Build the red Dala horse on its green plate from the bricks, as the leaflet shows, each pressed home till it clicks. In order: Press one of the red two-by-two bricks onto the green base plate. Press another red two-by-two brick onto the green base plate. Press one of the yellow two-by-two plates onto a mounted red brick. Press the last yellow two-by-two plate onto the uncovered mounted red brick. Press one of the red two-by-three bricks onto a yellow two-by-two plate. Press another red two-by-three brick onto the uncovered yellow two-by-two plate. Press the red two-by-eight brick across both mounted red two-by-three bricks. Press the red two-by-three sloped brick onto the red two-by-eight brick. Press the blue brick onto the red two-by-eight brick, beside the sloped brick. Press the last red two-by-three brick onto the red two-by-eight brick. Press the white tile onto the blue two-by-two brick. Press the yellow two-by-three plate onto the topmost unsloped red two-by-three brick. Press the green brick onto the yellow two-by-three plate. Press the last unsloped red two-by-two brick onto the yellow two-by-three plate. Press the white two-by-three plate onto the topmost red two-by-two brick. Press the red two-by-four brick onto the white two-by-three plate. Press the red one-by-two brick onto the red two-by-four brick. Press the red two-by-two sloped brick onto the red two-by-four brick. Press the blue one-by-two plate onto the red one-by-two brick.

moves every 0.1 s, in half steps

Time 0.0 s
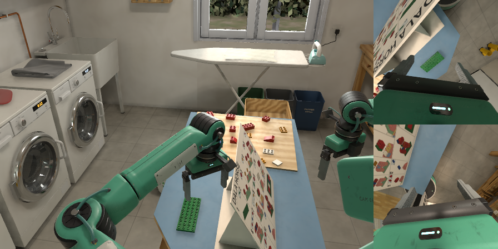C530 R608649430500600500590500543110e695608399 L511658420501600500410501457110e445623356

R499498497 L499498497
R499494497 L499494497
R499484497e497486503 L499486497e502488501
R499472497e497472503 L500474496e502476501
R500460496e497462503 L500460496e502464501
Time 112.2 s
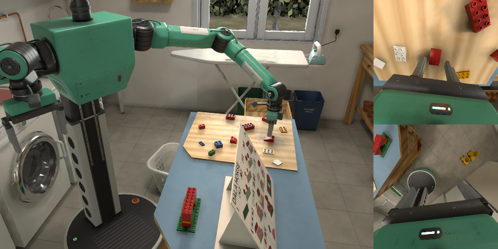C530 R402609418500600500429500430110e310568418 L597698563500600501534499594048e540600624

hold
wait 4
L498508499
L498520499
L498528499498502499500
L498528499
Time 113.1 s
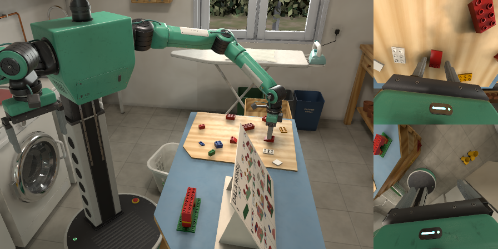C530 R402609418500600500429500430110e310568418 L597702563500600500534500594048e540602623

L498522499
L497518501
L497510501
L497506501
hold
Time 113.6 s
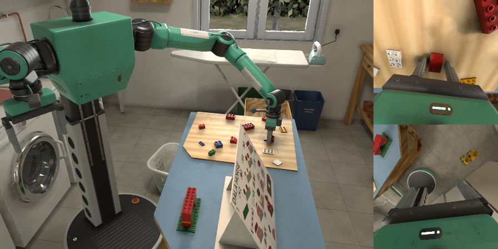C530 R402609418500600500429500430110e310568418 L597706563500600500534500594048e541604621

hold
L498496499500500500460
L498496499500500500460
L498498499500500500464
hold
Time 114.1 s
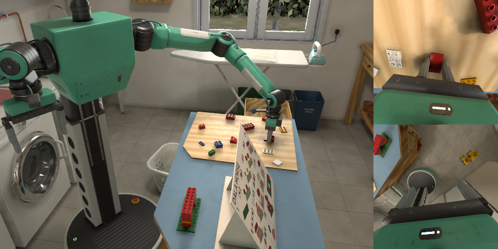C530 R402609418500600500429500430110e310568418 L597706563500600500534500594031e541604621

hold
hold
L497480501
L496458500
L479440494
L453434484500498500500
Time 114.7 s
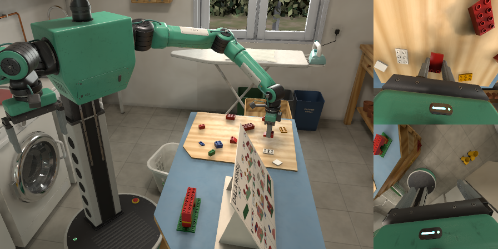C530 R403609418500600500429500430110e310568418 L594698562500600500534500594031e540601625

L420446470500488500500
L393464460500480500500
L378476454500472500500e498484512
L375484453499466502500
L376486453499462502500
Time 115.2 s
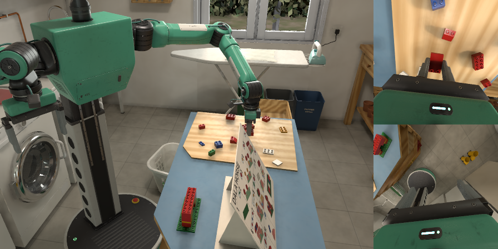C530 R402609417500600500429500430110e310568418 L565690550501600500511500599031e538596631

L376488455499460502500
L374486455499458502500
L375486453500454500500
L380486449500452500500
L383488443499452502500e518518441
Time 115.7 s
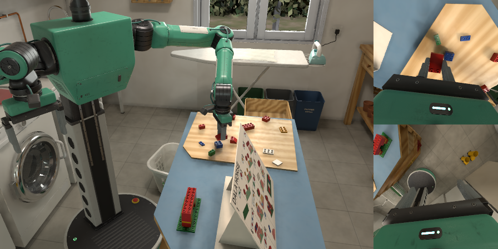C530 R402609418500600500429500430110e310568418 L532686537500600500470500595031e540599626

L395488428499450502500e522520419
L412486411500448500500
L434488392500448500500
L451490381498450499500
L461490376498450499500
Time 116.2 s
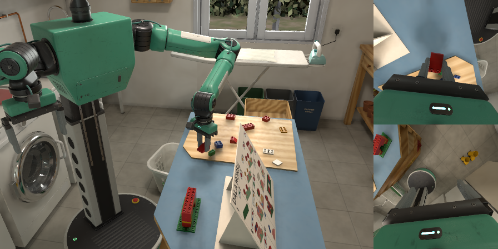C530 R402609417500600500429500430110e310568418 L513684510500600500430500572031e544606598

L467490377498452499500e492520373
L470490375498454499500
L468490375498456499500
L468490375498458499500
L470490375498462499500
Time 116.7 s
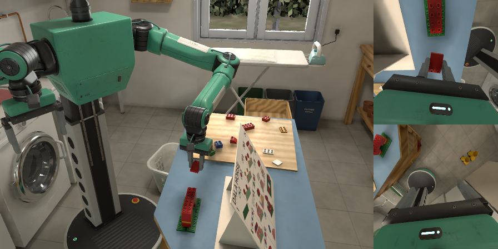C530 R402609417500600500429500430110e310568418 L505682479500600501408500540031e539611564

L470494375498466499500
L472498376498470499500
L474506381498480499500
L478516393498488499500
L486528418
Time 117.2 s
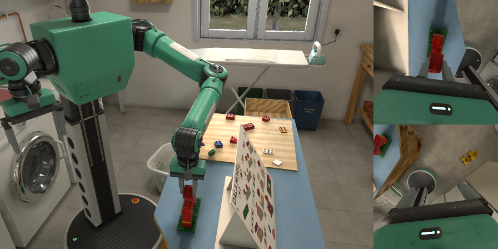C530 R402609417500600500429500430110e310568418 L497683443499600501402499517031e523614535

L493534444
L498528471
L502516490
L503506499
L501502503498500499500
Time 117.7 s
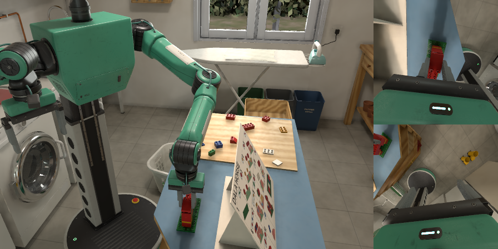C530 R402609417500600500429500430110e310568418 L496689437500600500402500517031e516617527

hold
hold
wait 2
L502498505
L504498506
hold
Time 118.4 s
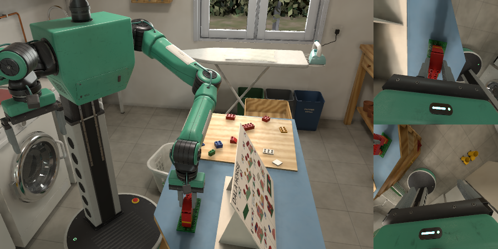C530 R402609417500600500429500430110e310568418 L496689437500600500402500517031e516617528

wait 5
L499498504
L497500503502502501500
L497502503
hold
L500502504
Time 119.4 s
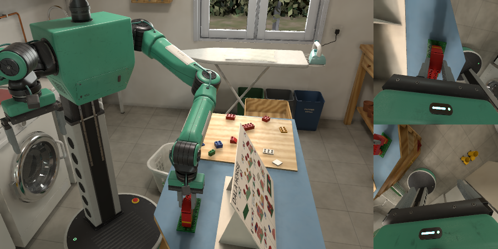C530 R402609417500600500429500430110e310568418 L496690437500600500402500518031e515617527

L500504504
L500506504
L499510504
L499516504
L499520504
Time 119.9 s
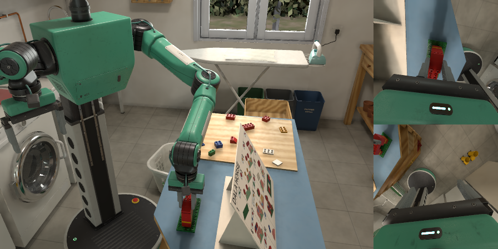C530 R402609418500600500429500430110e310568418 L496690437500600500402500518031e515617527

hold
hold
L500508504
L500502504
L500500504
L499498504500500500518
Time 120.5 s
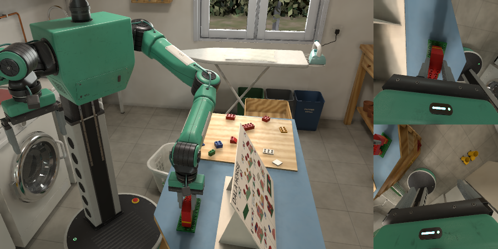C530 R402609417500600500429500430110e310568418 L496691437500600500402500518031e515618527

hold
hold
hold
L501494503
L501480503
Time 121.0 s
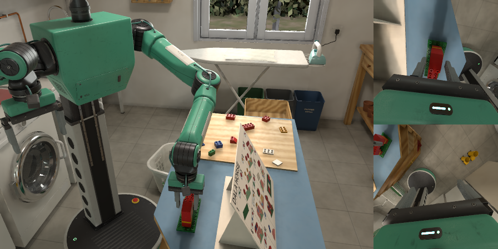C530 R402609417500600500429500430110e310568418 L496691437500600500402500518049e515617527

L503464510
L505460538500498500500
L512464571
L518478599499494502500
L520490617499490502500
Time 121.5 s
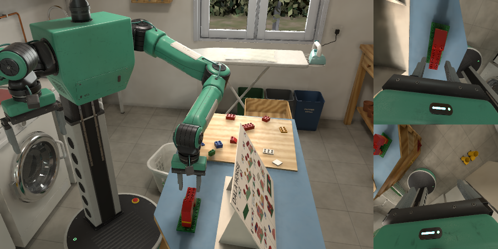C530 R402609417500600500429500430110e310568418 L499682453500600499401500515049e526614539

L520498627500488500500
L519500627502486501500
L519502627502484501500
L517504626502484501500
L516508628502482501500
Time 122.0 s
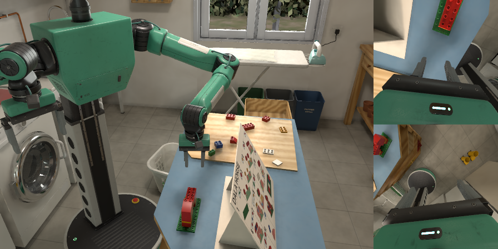C530 R402609417500600500429500430110e310568418 L503683483500600499400500503049e539614569

L516510628502482501500
L519508627502482501500e516488615
L521508626500482500500e509484619
L530510620500482500500e502482620
L539514617502482501500e493480619
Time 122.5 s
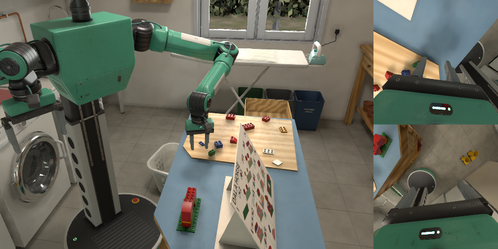C530 R402609417500600500429500430110e310568418 L511686519500600499401500484049e543611601

L552516612502484501500e487474615
L563516605502486501500
L571520601500488500500
L572522593500490500500
L563526577
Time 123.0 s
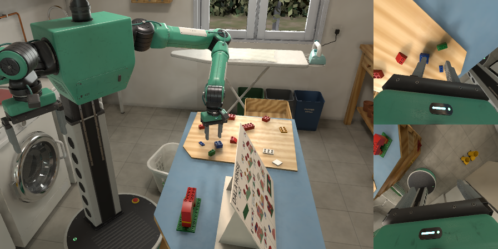C530 R402609418500600500429500430110e310568418 L529691545499600500404499473049e537604631

L546530558
L527528536
L513524518
L504514506
hold
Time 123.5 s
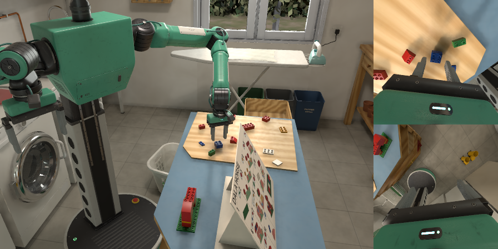C530 R402609417500600500429500430110e310568418 L534698552499600500404499473049e535603637

hold
hold
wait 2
L496498499
hold
L496500499
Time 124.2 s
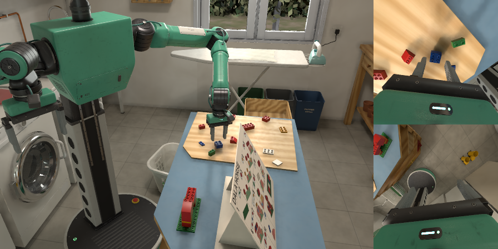C530 R402609417500600500429500430110e310568418 L534697552500600500404500473049e535603636

hold
hold
L499498502
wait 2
L501510503
L501522503
L501528503
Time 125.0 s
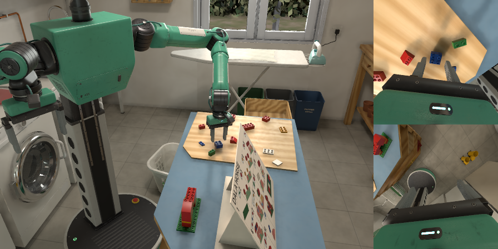C530 R402609417500600500429500430110e310568418 L534700552499600500404499473049e535604636

L501528503501498498500
L499526502
L497520501500500500500
L497512501
L499506502
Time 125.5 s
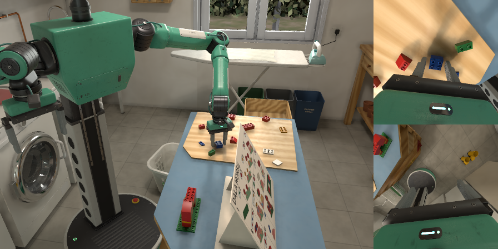C530 R402609417500600500429500430110e310568418 L534706552500600500404500473049e535607634

L499502502
hold
L497498501500500500460
L499498502500500500460
L499498502500500500460
Le504494495
hold
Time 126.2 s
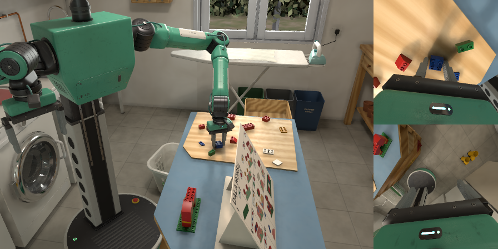C530 R402609417500600500429500430110e310568418 L534707552500600500404500473031e536606633

L500498500500500500469
hold
hold
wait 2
L497480501
L496460499
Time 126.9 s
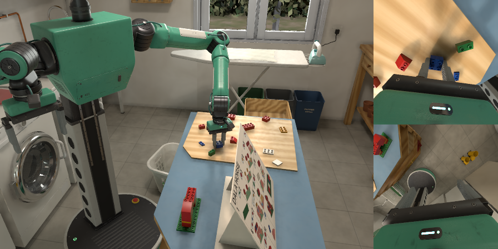C530 R402609417500600500429500430110e310568418 L534705552500600500404500473031e536605633

L491440490
L479430477498502499500
L457434450500506500500
L440446426500510500500
L436458408500514500500e529520411
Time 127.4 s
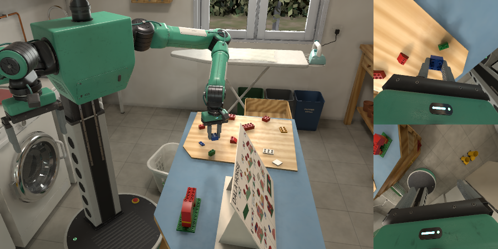C530 R402609418500600500429500430110e310568418 L526689542500600500403500477031e538604629

L440468398500516500500e529522394
L449478391500516500500e525526383
L459484388498516499500e516526378
L464486386498518499500e510522378
L466488385500518500500e502520377
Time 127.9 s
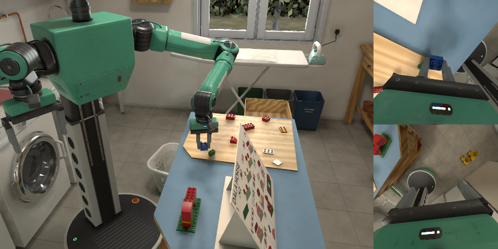C530 R402609417500600500429500430110e310568418 L514684515500600500400500490031e543610598

L469488384500518500500e493516376
L469490384498518499500e488508380
L469490384497518501500
L469490384498518499500
L471492384498516499500
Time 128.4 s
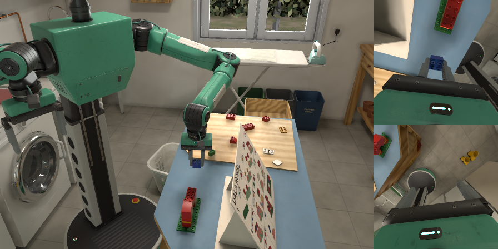C530 R402609417500600500429500430110e310568418 L506682483500600500400500507031e539613566

L472496387498514499500
L474506392498510499500
L480518400498506499500
L486530424496504499500
L491534450
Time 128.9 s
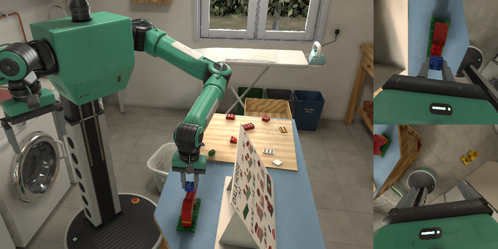C530 R402609417500600500429500430110e310568418 L498685452500600500402500517031e527615540

L498528476
L501516492
L500506500
hold
hold
hold
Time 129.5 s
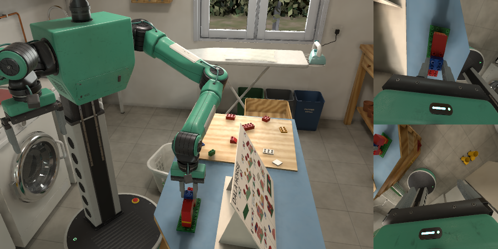C530 R402609417500600500429500430110e310568418 L498689448501600499402501518031e524617537

hold
L502498505
hold
L500498504
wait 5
L500498500502500501500
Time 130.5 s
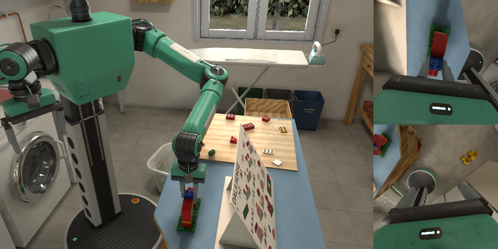C530 R402609417500600500429500430110e310568418 L498689448501600499402501518031e524617537

L499500497504500501500
L499500497
L500500500
L501500503
L499502504
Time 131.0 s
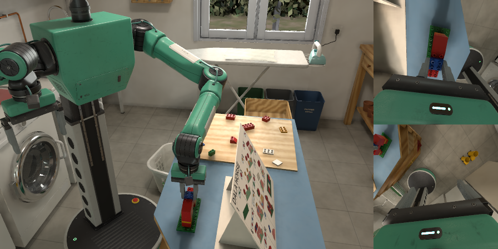C530 R402609417500600500429500430110e310568418 L498689447500600501402500518031e523617536

L499502504
L499504502
L501506503
L501510503
L501516503
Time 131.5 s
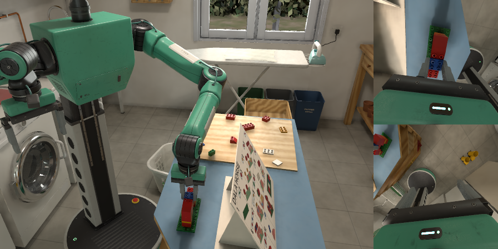C530 R402609417500600500429500430110e310568418 L498690447500600500402500518031e522618536

L501518503
L499514502
hold
hold
L501508503
L500502504
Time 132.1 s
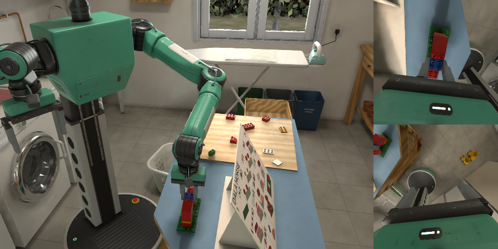C530 R402609417500600500429500430110e310568418 L498691447500600501402500518031e522618536

L501500503
L501498503499500502518
L499498504
hold
hold
